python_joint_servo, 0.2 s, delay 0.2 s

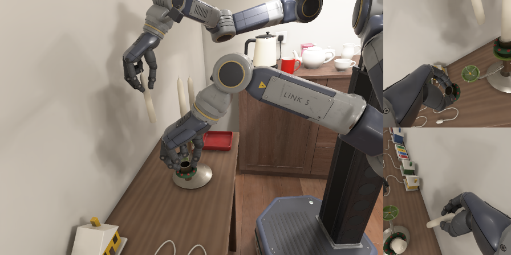R joints -9 86 -60 49 51 -75 25, 630 123 1104, 0 0 -100, 89 46 0, 11, tips 15 32 125, 24 58 125, 6 58 126, -10 41 61, -21 40 55. L joints 68 55 -71 100 45 -75 17, 522 312 969, 0 0 -100, -100 5 0, 21, tips 15 -30 124, 24 -65 125, 6 -65 125, -10 -42 56, -22 -42 51. Torso joints 618. Base. Camera 465 731 1288, 7 -88 -48, -99 -2 -11
right.servo_j([-0.156, 1.498, -1.054, 0.859, 0.887, -1.310, 0.432])
right.gripper.move(0.011)
right.move_thumb(0.015, 0.032, 0.125)
right.move_index(0.024, 0.058, 0.125)
right.move_middle(0.006, 0.058, 0.126)
right.move_ring(-0.010, 0.041, 0.061)
right.move_little(-0.021, 0.040, 0.055)
left.servo_j([1.186, 0.953, -1.246, 1.752, 0.791, -1.317, 0.291])
left.gripper.move(0.021)
left.move_thumb(0.015, -0.030, 0.124)
left.move_index(0.024, -0.065, 0.125)
left.move_middle(0.006, -0.065, 0.125)
left.move_ring(-0.010, -0.042, 0.056)
left.move_little(-0.022, -0.042, 0.051)
torso.move(0.618)
base.move(0.000, 0.000, 0.000)

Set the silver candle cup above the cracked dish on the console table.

right.servo_j([-0.156, 1.499, -1.054, 0.858, 0.887, -1.310, 0.431])
right.gripper.move(0.000)
right.move_thumb(0.015, 0.036, 0.124)
right.move_index(0.023, 0.056, 0.125)
right.move_middle(0.006, 0.056, 0.125)
left.servo_j([1.295, 0.787, -1.382, 1.669, 0.679, -1.136, 0.180])
left.gripper.move(0.006)
left.move_thumb(0.016, -0.040, 0.121)
left.move_index(0.023, -0.060, 0.124)
left.move_middle(0.006, -0.060, 0.123)
